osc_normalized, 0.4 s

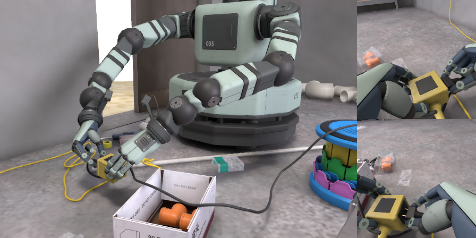R 681 -9 96, -5 75 -66, 97 -10 -20, 8, tips 5 26 104, 12 54 106, 6 38 52, -9 36 48. L 671 49 96, 5 -66 -75, -98 -16 8, 39, tips 6 -19 104, 16 -71 106, 1 -72 107, -11 -64 102. Camera 1105 563 382, -77 -59 -25, -61 79 1

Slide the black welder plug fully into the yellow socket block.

[0.001, 0.023, 0.000, 0.002, 0.017, -0.003, 1.00, 0.000, 0.000, 0.000, 0.000, 0.000, 0.000, 0.000, 0.000, 0.000, 0.000, 0.000, 0.000, 0.002, -0.015, 0.003, 0.025, 0.008, 0.021, 0.40, 0.000, 0.000, 0.000, 0.000, 0.000, 0.000, 0.000, 0.000, 0.000, 0.001, 0.009, 0.000]
